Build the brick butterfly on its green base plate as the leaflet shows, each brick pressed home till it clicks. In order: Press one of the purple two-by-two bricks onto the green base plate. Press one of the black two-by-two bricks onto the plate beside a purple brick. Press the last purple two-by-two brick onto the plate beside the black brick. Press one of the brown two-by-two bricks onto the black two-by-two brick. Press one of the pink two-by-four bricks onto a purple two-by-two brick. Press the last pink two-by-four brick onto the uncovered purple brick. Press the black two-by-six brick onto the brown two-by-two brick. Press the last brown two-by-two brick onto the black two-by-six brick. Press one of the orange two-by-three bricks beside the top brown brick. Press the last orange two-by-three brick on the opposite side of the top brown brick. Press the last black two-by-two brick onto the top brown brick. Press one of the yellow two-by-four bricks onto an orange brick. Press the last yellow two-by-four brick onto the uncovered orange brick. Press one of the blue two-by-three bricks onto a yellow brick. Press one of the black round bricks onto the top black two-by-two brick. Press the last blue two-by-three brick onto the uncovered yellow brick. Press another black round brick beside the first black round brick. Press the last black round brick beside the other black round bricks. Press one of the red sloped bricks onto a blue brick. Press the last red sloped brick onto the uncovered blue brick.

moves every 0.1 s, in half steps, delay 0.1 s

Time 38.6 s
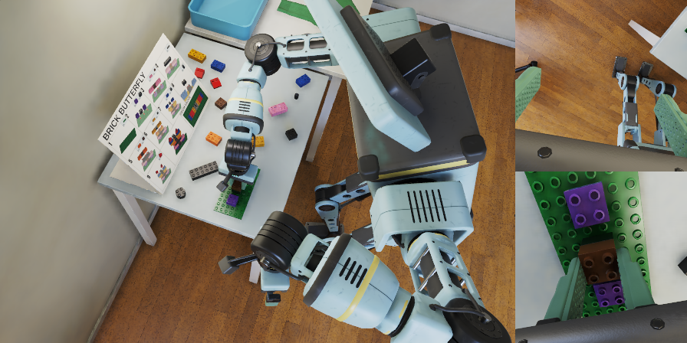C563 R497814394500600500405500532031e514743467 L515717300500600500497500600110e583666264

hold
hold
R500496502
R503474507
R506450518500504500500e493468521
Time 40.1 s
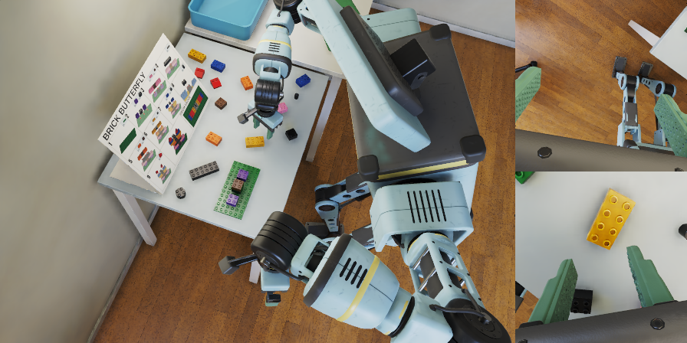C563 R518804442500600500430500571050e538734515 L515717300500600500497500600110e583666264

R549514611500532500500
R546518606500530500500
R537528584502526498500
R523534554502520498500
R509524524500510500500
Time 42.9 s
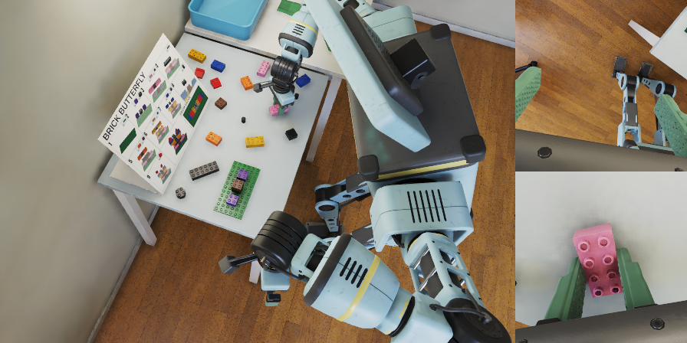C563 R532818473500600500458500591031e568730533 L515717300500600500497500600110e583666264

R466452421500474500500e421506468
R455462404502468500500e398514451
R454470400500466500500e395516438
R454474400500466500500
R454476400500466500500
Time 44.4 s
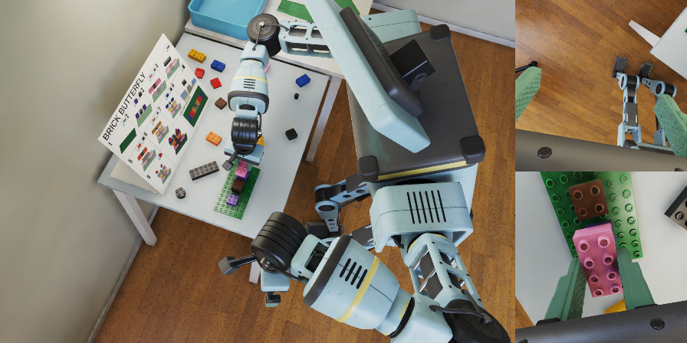C563 R501804405500600500405500532031e515737480 L515717299500600500497500600110e583666264

hold
hold
R502506500
R500514502
R500518500
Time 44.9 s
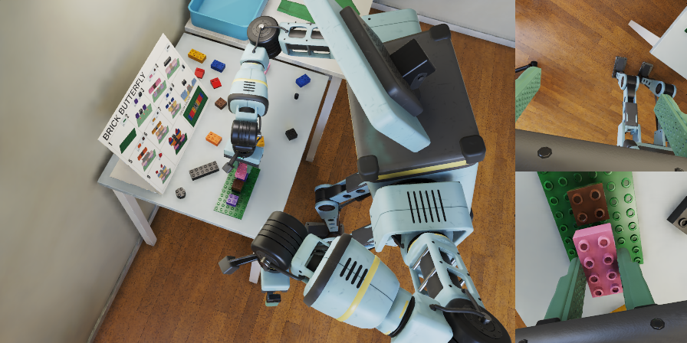C563 R501806405500600500405500532031e515738479 L515717300500600500497500600110e583666264

R500520498
R498518498
R498516498
R500514498
R500512500
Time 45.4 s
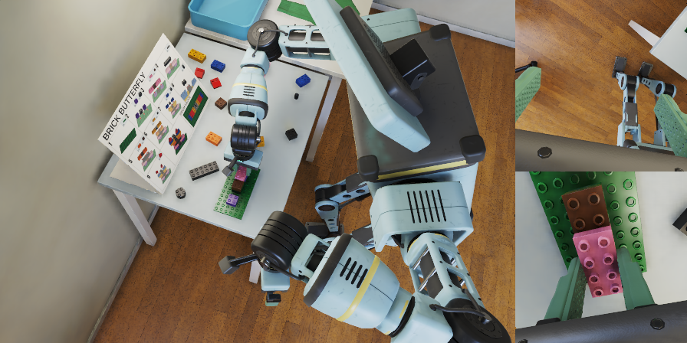C563 R501811405500600500405500532031e516740478 L515717300500600500497500600110e583666264

R500512502
R502514502
R502518502
R501520504500500498500
R501518504
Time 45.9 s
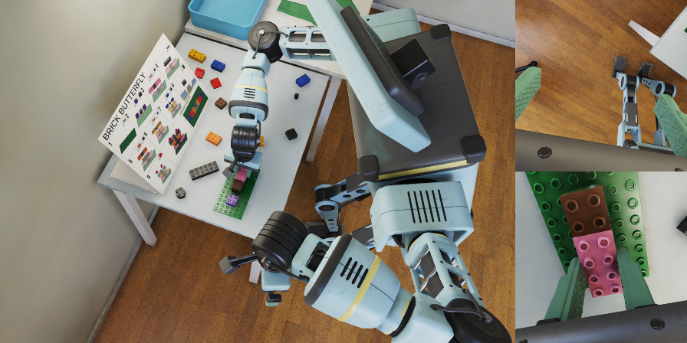C563 R501813405500600500405500532031e516742478 L515717300500600500497500600110e583666264

hold
hold
R502510502
R502504500
hold
R502502500500500500516
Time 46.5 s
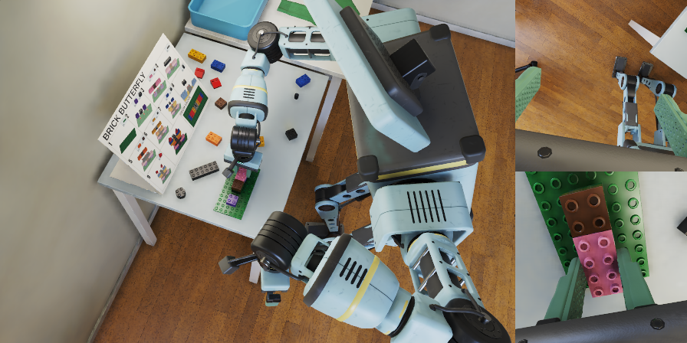C563 R501813405500600500405500532031e516742478 L515717300500600500497500600110e583666264

hold
R500502500
hold
R500496500
R502474502
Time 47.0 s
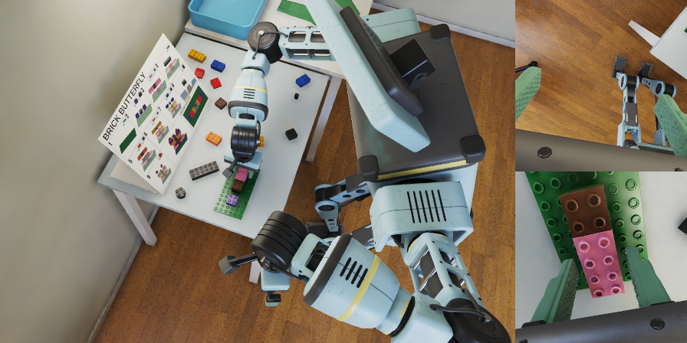C563 R501814405500600500405500532047e516742478 L515717300500600500497500600110e583666264

R501454513e497468516
R507456551
R513472591500502500503
R517484610
R517490612
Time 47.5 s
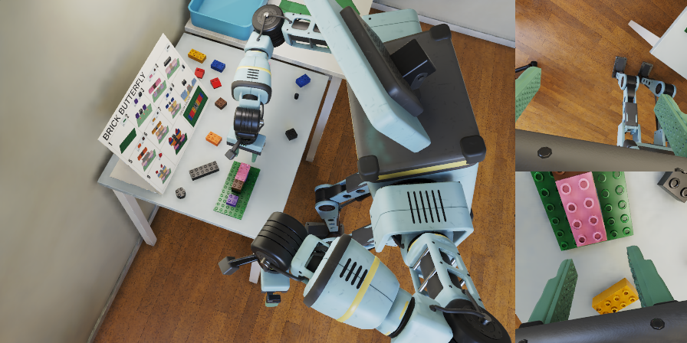C563 R503805418500600500405500532050e519736489 L515717300500600500497500600110e583666264

R517494612500502498500
R518498613e567478588
R518500613e574476584
R518498613500502500500e580480575
R518500613e585480570
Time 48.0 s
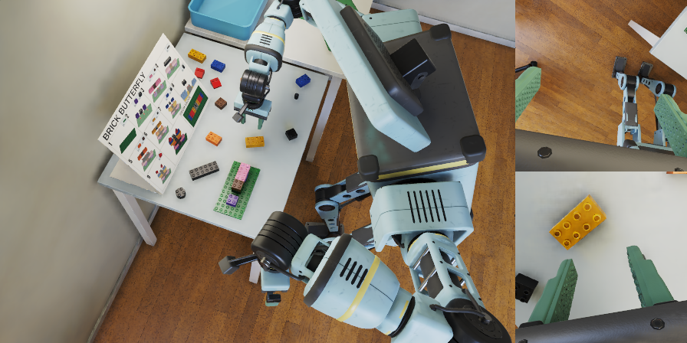C563 R508803449500600499406500533050e537730515 L515717300500600500497500600110e584666264

R517502612
R517502612
R518504613502502498500
R518506613
R516506614500502500500
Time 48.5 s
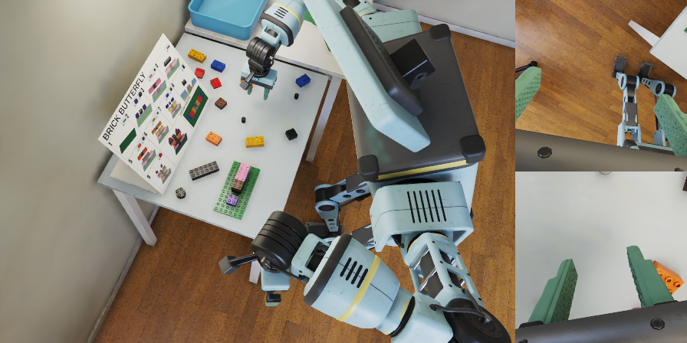C563 R513804480500600500406500535050e561725532 L515717300500600500497500600110e583666264

R517508612500502500500
R517510612
R517512612500502500500
R516516606
R513526581
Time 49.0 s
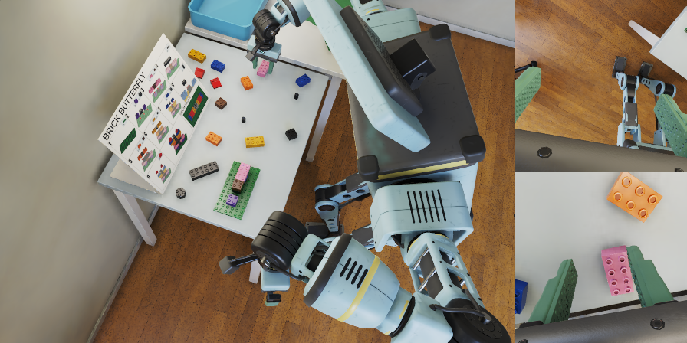C563 R517807511500600499407500537050e581721537 L515717300500600500497500600110e583666264

R507530551502500500500
R505520524
R501506506
hold
hold
R498508498
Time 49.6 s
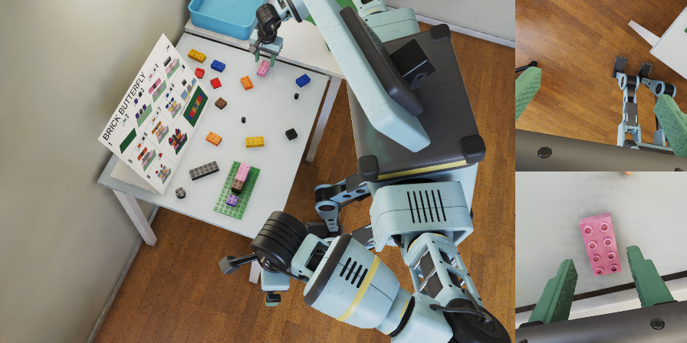C563 R519812520500600500407500537050e585721538 L515717300500600500497500600110e583666264

R498518500
R500528500
R498532500
R500530500
R500522500500500500468
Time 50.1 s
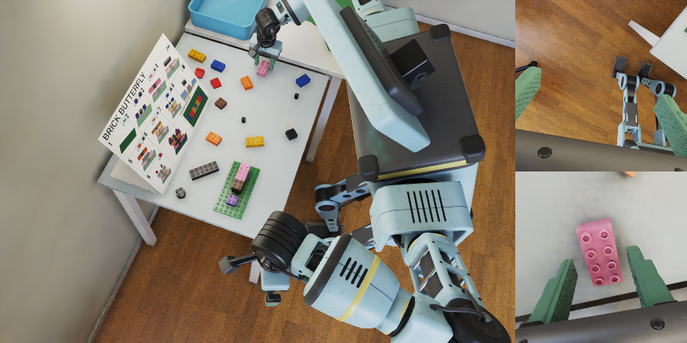C563 R519816520500600500407500537050e582722537 L515717300500600500497500600110e583666264

R500512500
hold
hold
hold
hold
R500496498
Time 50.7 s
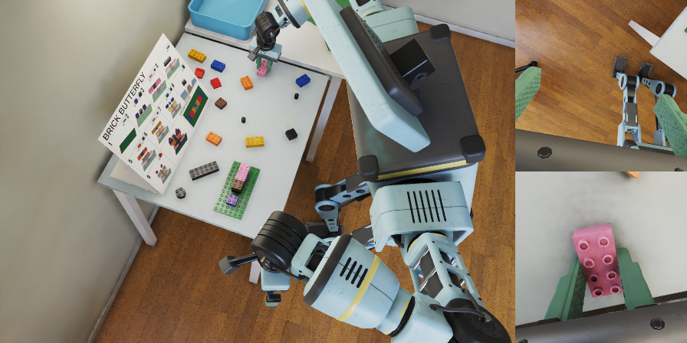C563 R519820520500600500407500537031e581723537 L515717300500600500497500600110e583666264

R499476494
R496454483
R489454448
R483464410
R481474391500498500500e452504494
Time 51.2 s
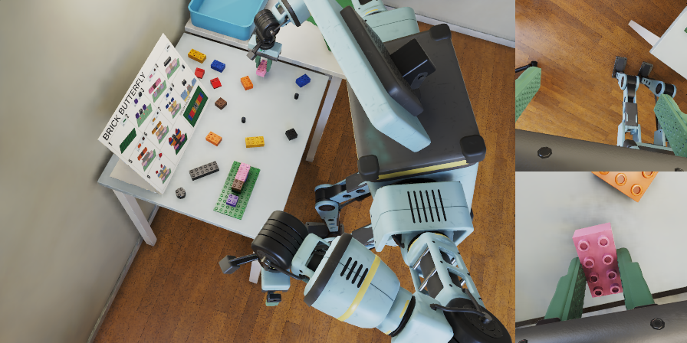C563 R517812512500600500407500537031e582722537 L515717300500600500497500600110e583666264

R479478389e439506487
R477480389
R482484387
R480484387500498500500
R478486387
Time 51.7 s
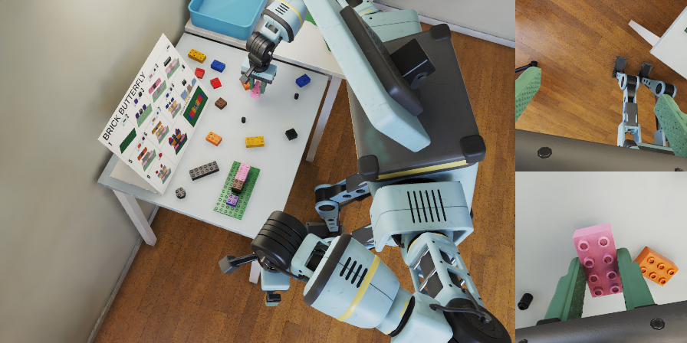C563 R512806482500600500407500536031e565724533 L515717300500600500497500600110e583666264

R480488387
R480486387498498500500e411510446
R480486387e412508436
R478488387e413510428
R480490387
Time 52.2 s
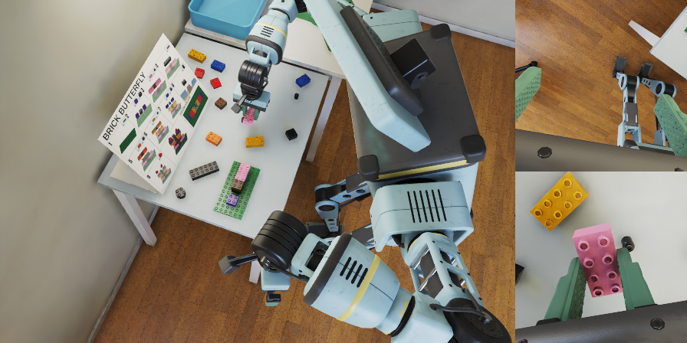C563 R506802450500600500406500534031e541728519 L515717300500600499497501600110e583666264

R480490387
R480490387500498500500
R480492387
R478492387500498502500e446504400
R480494387e453502396
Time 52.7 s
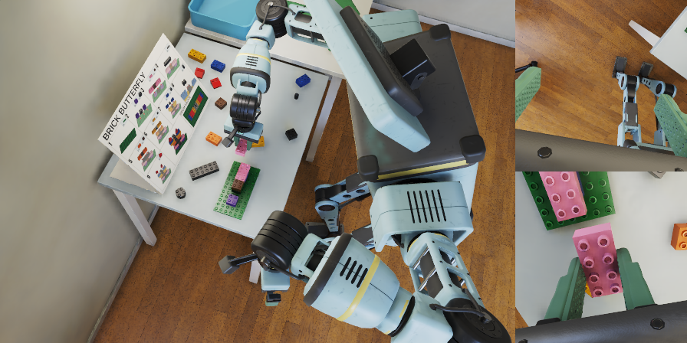C563 R500800419501600500406501533031e521732495 L515717300500600500497501600110e583666264

R480496387e462504393
R480498387
R478500387
R480510395500498500500
R489528430
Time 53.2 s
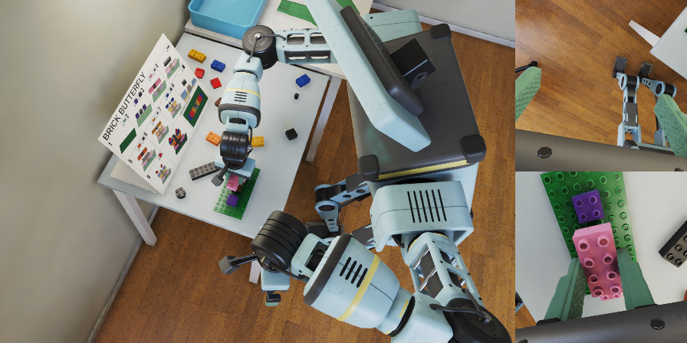C563 R495799388501600500406500533031e511733466 L515717300500600499497501600110e583666264

R495540466498498502500
R498530491
R498510500
hold
hold
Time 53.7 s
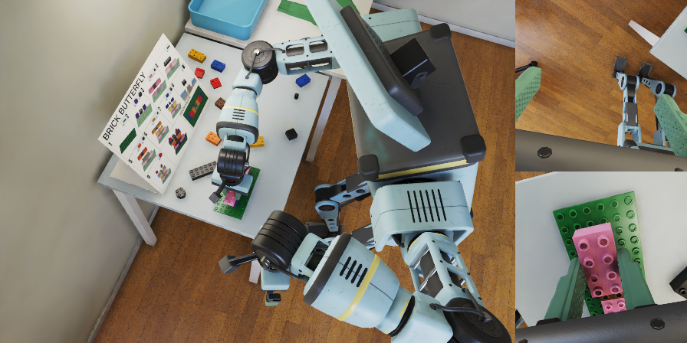C563 R493805381500600500405500532031e512737455 L515717300500600500497500600110e583666264

R500510502
R501518504
R502520502
R500520502
R500518502
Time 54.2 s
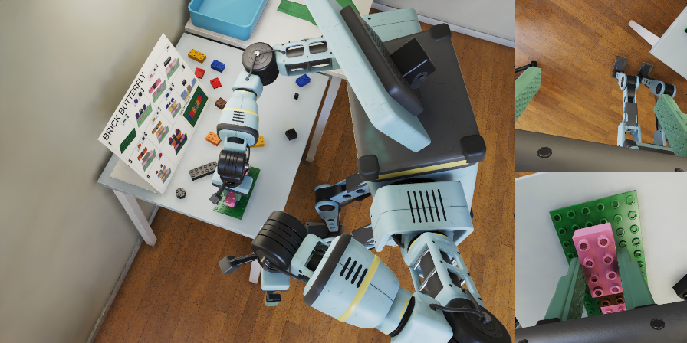C563 R493809382500600500405500532031e512739455 L515717300500600500497500600110e583666264

R502516502
R502514500
R500514500
R500512500
R500516502
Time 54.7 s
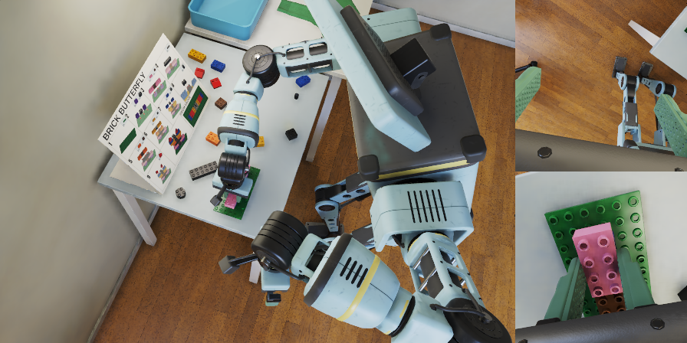C563 R494813382500600500405500532031e513741455 L515717300500600500497500600110e583666264

R501520504500500498500
R501526504
hold
hold
R502510502
R500496500
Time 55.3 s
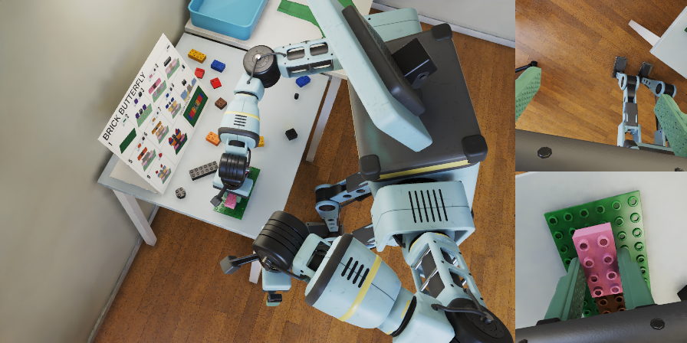C563 R494813382499600500405499532031e513741454 L515717300500600500497500600110e583666264

R500490500
R498490500500500502500
R500498500500500502500
R500506500
R500510500
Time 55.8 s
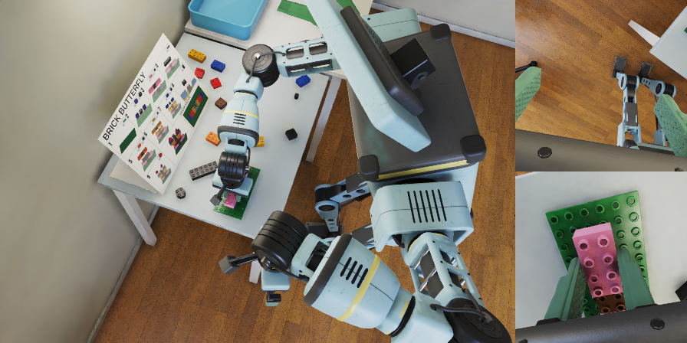C563 R494811382500600500405500532031e512740455 L515717300500600500497500600110e583666264

R500508500
R500510500
R500514502
R500518502500500498500
R501520504
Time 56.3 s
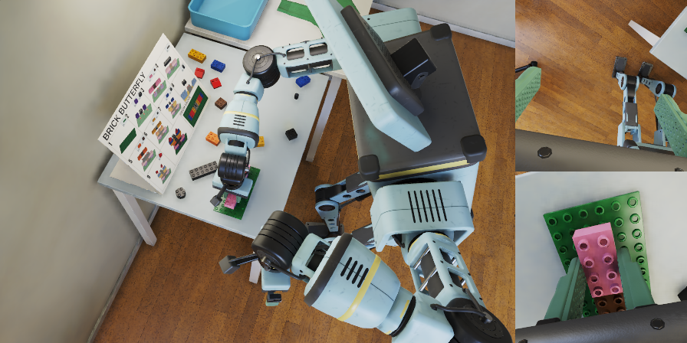C563 R493813382500600500405500532031e513741455 L515717300500600500497500600110e583666264

R501518504
hold
hold
R502512502
R500504500500500500500
hold
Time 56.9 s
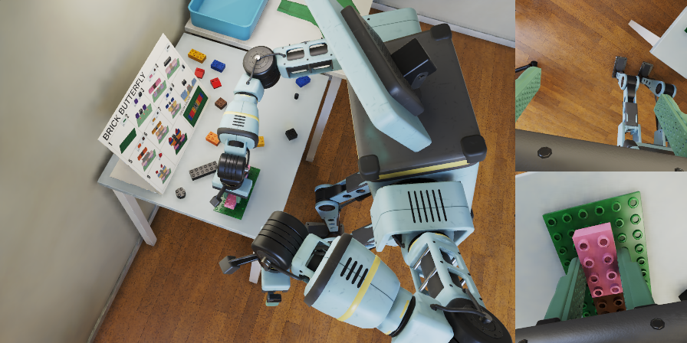C563 R493814382500600500405500532031e513742454 L515717300500600500497500600110e583666264

R500504500500500500516
hold
hold
hold
R500494500
R500474500
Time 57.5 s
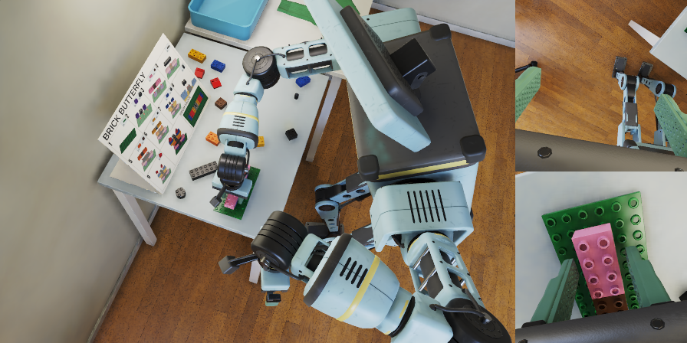C563 R493814382500600500405501532047e513742454 L515717300500600500497500600110e583666264

R494454507500504500500
R470456532502524500500
R446470560502548500503
R431486573500560500500
R428500576500562500500
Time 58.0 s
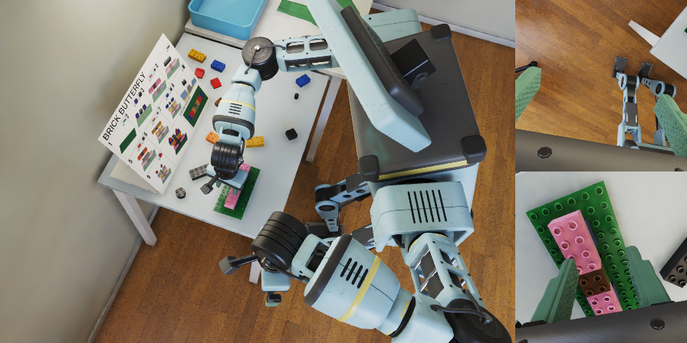C563 R487805389500600500413500549048e512737460 L515717299500600500497500600110e584666264

R430512575500560500500
R435520572500558500500
R454530553500548500500
R473534531502536502500
R489524512502520502500
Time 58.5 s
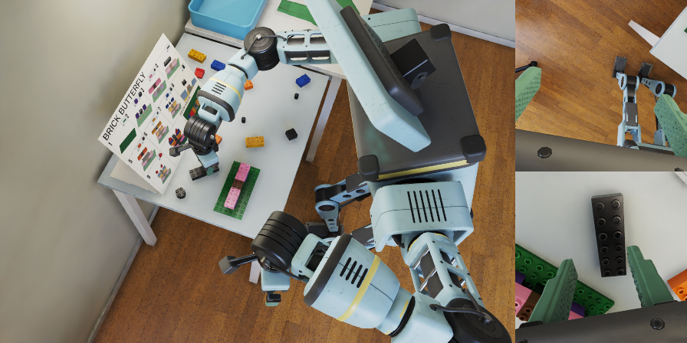C563 R470808407501600500450501587050e513739469 L515717300500600500497500600110e583666264

R498508502
hold
R500500500
R500502500
R500508498
R502518498
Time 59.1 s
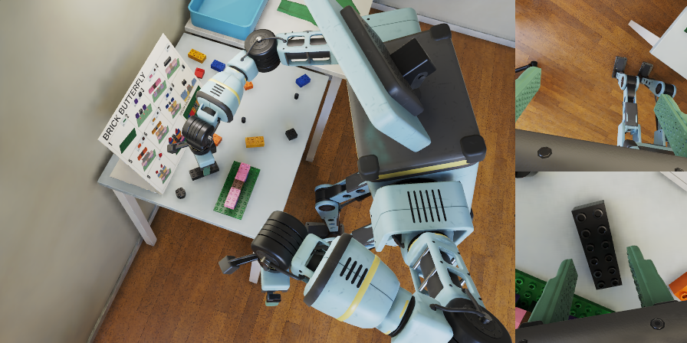C563 R469812409500600500458500591050e514740469 L515717300500600500497500600110e583666264

R502526498
R502532498
R502530498500498500500
R500522500500498500468
R500512500
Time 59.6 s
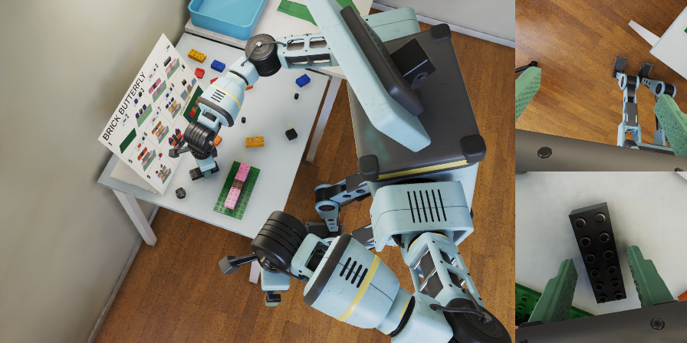C563 R469818409500600500458500591050e515744468 L515717300500600500497500600110e583666264

hold
hold
R500496500
R502474498e494480507
R510450494500496500500
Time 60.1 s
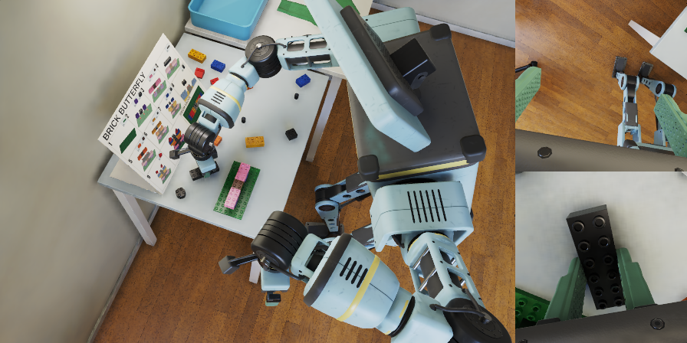C563 R469819408500600500457500590031e515744467 L515717300500600500497500600110e583666264

R533438481500474500500
R560438468500450498500
R574444459500438498500
R581454456500436498500
R584464453500436500500
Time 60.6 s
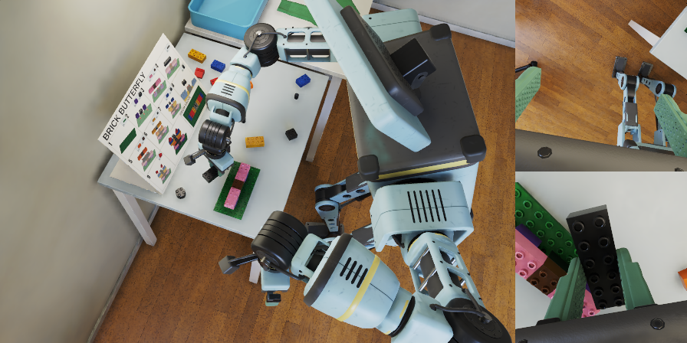C563 R483803401500600500427500568031e513736471 L515717300500600500497500600110e583666264

R580476454498440500500
R555508471498454498500
R525536487500472498500
R509532496500488498500
R500510498500496500500
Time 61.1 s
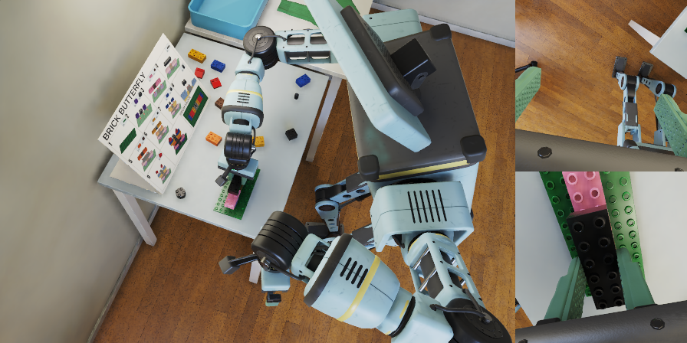C563 R498804393500600500405500532031e512736468 L515717300500600500497500600110e583666264

hold
hold
R500506502
R498512502
R500514502
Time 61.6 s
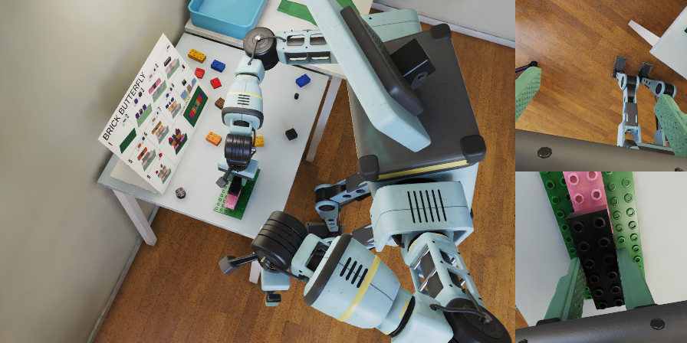C563 R497805393500600500405500531031e512737467 L515717300500600500497500600110e583666264

R500510500
R500508500
R500508500
R502512502
R502514502
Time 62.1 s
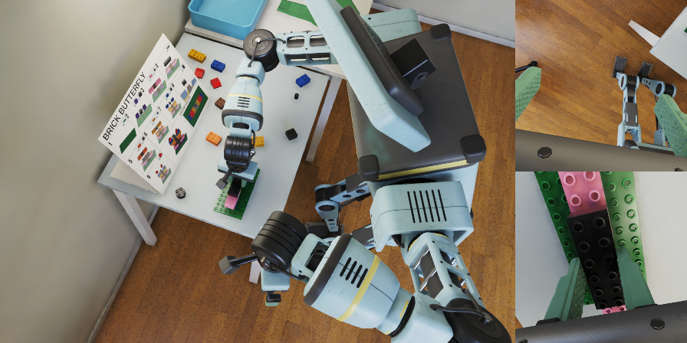C563 R497808393500600500405500531031e513738467 L515717300500600500497500600110e583666264

R501522504
R503528505500500498500
R503534507499500496500
R503540507
R504536509
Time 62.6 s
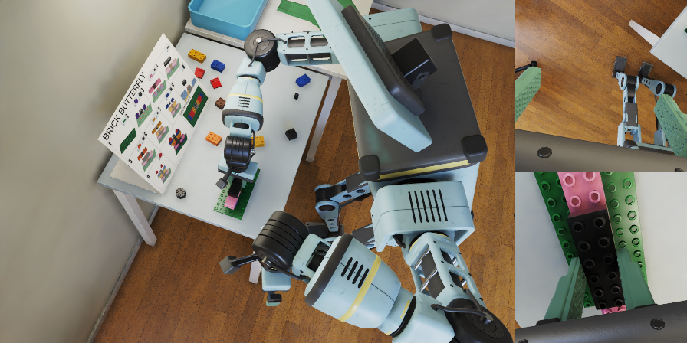C563 R497809393500600499405500531031e513739467 L515717300500600500497500600110e583666264

hold
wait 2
R501520504502500498500
R500506502
R500504502502500500500
R500504502502500500516
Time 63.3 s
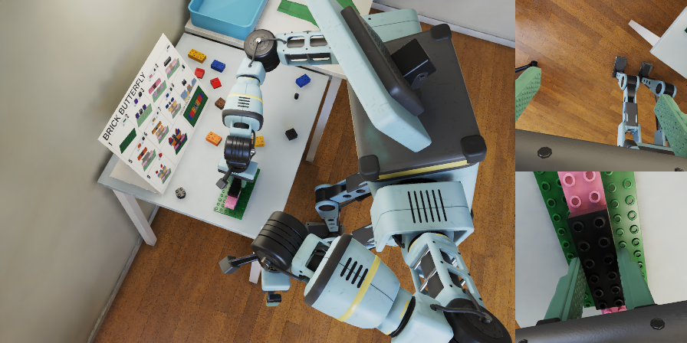C563 R497809393500600499405500531031e513739468 L515717300500600500497500600110e583666264

hold
hold
hold
R500494500
R499472504
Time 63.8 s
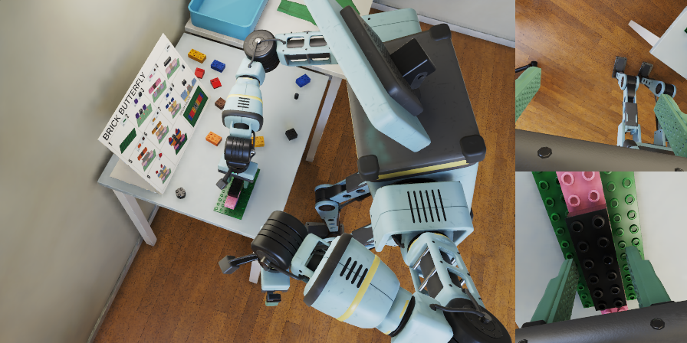C563 R497809393500600500405500531047e513739467 L515717300500600500497500600110e584666264

R496452518500502500500
R487458559500508498500e505468554
R480476600500512498503e516474585
R476492618500514500500e529484601
R476500620500514500500e536490598
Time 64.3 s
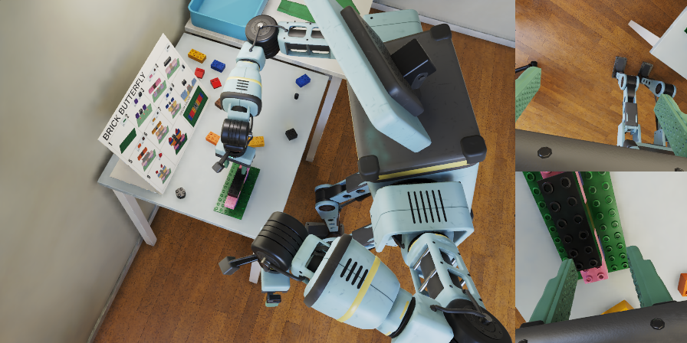C563 R495800405500600500407500536050e514733479 L515717299500600500497500600110e584666264

R476504620500514500500e542490591
R476506620500514500500
R474508619500514500500
R476512620502516498500
R476514620502516498500
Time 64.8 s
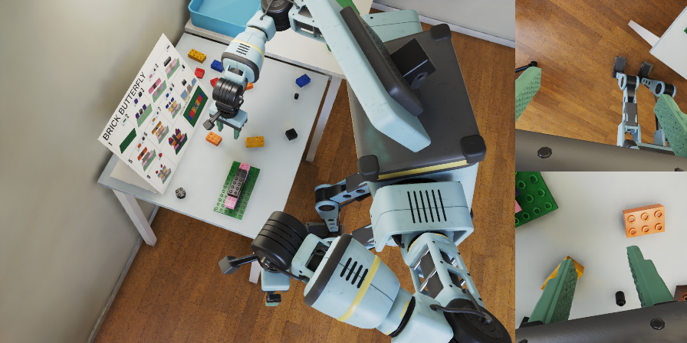C563 R488801438500600499412500548050e526731503 L515717300500600500497500600110e584666264

R476518620500514500500
R476522618500514500500e545492547
R478526612500514500500
R481532586500512500500
R490538555502508500500
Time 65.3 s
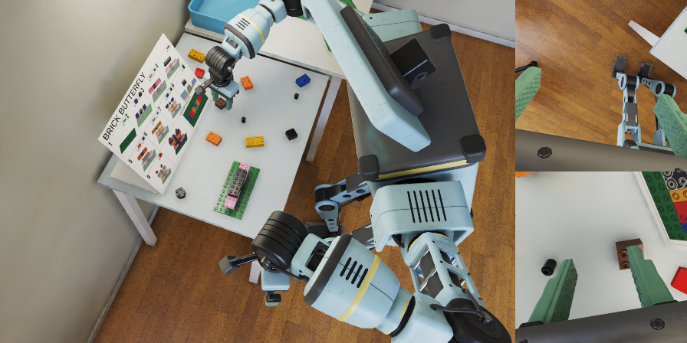C563 R481806470500600500420500560050e538730517 L515717300500600500497500600110e584666264

R494524525502504500500
hold
hold
hold
R500510498
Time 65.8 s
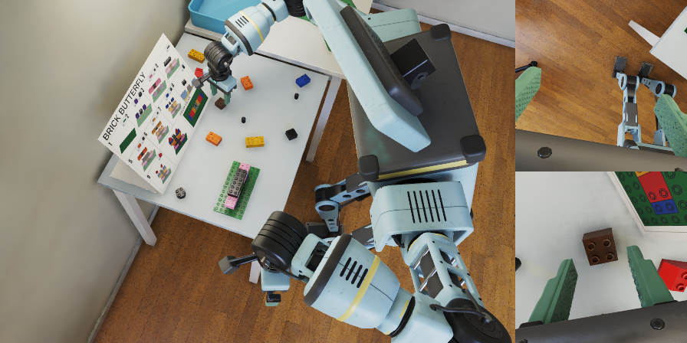C563 R480812478500600500423500563050e540731518 L515717300500600500497500600110e583666264

R500518498
R500528498
R500532500
R500528500
R500520500500500502468
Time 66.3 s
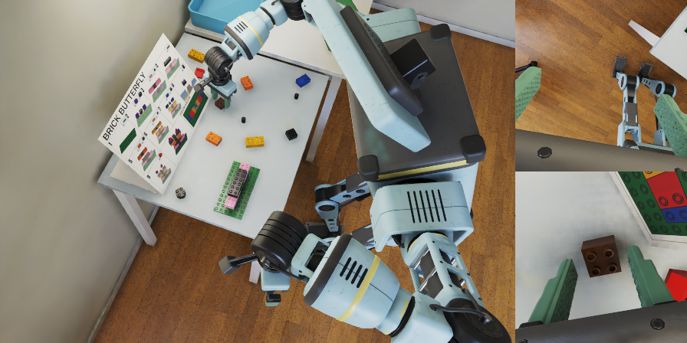C563 R480818478500600500423500563050e539734517 L515717300500600500497500600110e583666264

R500512500
R500504500500500500500
R500500500
R500496500
R501474496
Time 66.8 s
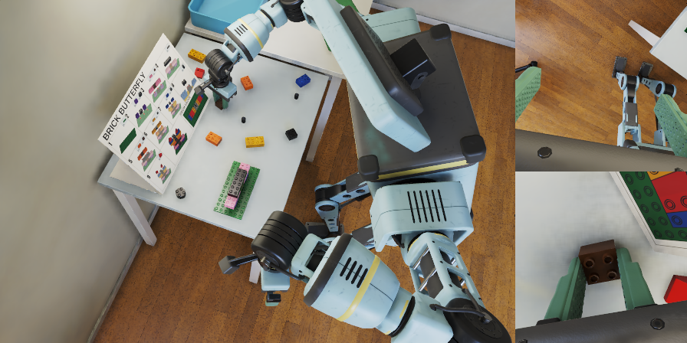C563 R480820478500600500422500563031e539735516 L515717300500600500497500600110e583666264

R503452486
R510446455500494500500
R515452419500490500500
R518458398500488498500e465486472
R521464394500486498500e459488462
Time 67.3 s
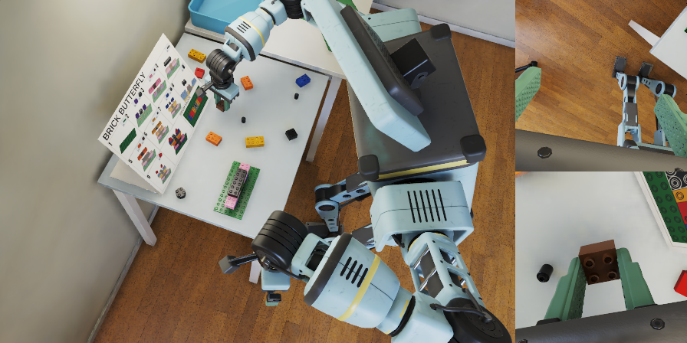C563 R482808465499600500420500559031e538732516 L515717300500600500497500600110e583666264

R521468392500486500500e458494458
R523470393500488500500e457496452
R523474393500488500500e455500443
R520472392498486500500e454496437
R521476392498486498500
